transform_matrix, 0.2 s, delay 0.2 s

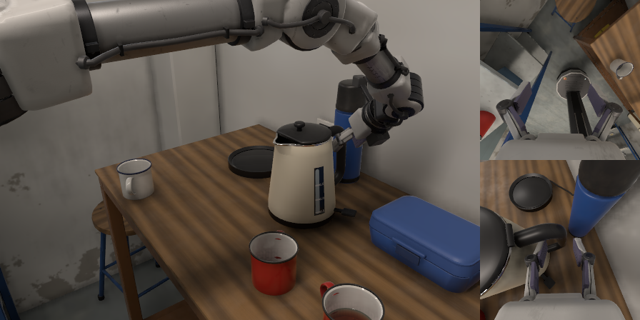R 634 -641 152, 60 36 -71, 51 -86 0, 47. L 679 247 377, 0 0 -100, 0 -100 0, 96. Camera -247 -579 528, 88 19 -43, 20 -98 -4
right matrix: 0.609 0.513 0.604 0.634 0.362 -0.858 0.364 -0.641 0.705 -0.002 -0.709 0.152; gripper: 0.047
left matrix: 1.000 -0.001 0.000 0.679 -0.001 -1.000 -0.001 0.247 0.000 0.001 -1.000 0.377; gripper: 0.096

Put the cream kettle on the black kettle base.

right matrix: 0.610 0.506 0.610 0.662 0.358 -0.862 0.358 -0.626 0.707 -0.001 -0.707 0.124; gripper: 0.036
left matrix: 1.000 -0.002 -0.002 0.680 -0.002 -1.000 0.000 0.246 -0.002 0.000 -1.000 0.377
